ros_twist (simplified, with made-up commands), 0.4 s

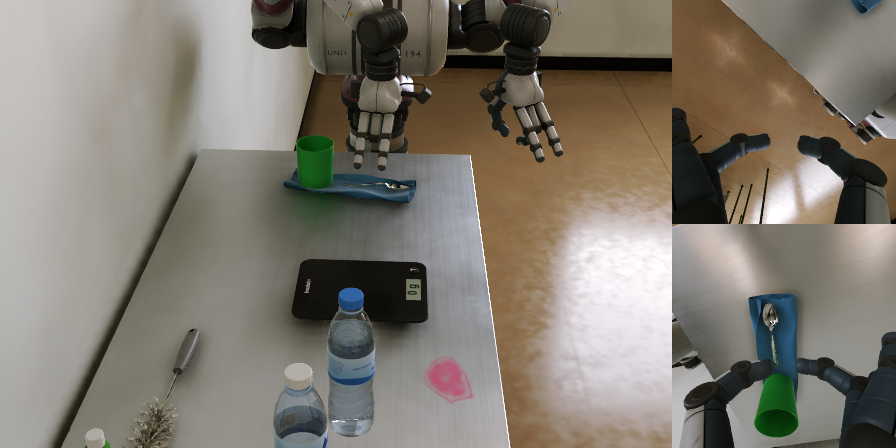R 547 19 1009, 0 0 -100, 99 -16 0, 22, tips 0 -21 129, 23 102 129, 0 19 130, -23 101 131. L 500 279 1008, -1 -1 -100, -81 -58 1, 27, tips 0 23 129, 23 -102 129, 0 -22 130, -23 -103 129. Camera 2088 52 1748, -86 -7 -51, -7 100 -1

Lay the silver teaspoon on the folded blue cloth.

right_twist: {linear: {x: 0.080, y: 0.013, z: 0.116}, angular: {x: 0.00, y: 0.00, z: 0.00}}
right_gripper: {position: 0.022}
right_thumb: {thumb_x: 0.000, thumb_y: 0.000, thumb_z: 0.000}
right_index: {index_x: 0.000, index_y: 0.000, index_z: 0.000}
right_middle: {middle_x: 0.000, middle_y: 0.000, middle_z: 0.000}
right_ring: {ring_x: 0.000, ring_y: 0.000, ring_z: 0.000}
left_twist: {linear: {x: 0.000, y: 0.000, z: 0.000}, angular: {x: 0.00, y: 0.00, z: 0.00}}
left_gripper: {position: 0.028}
left_thumb: {thumb_x: 0.000, thumb_y: 0.000, thumb_z: 0.000}
left_index: {index_x: 0.000, index_y: 0.000, index_z: 0.000}
left_middle: {middle_x: 0.000, middle_y: 0.000, middle_z: 0.000}
left_ring: {ring_x: 0.000, ring_y: 0.000, ring_z: 0.000}
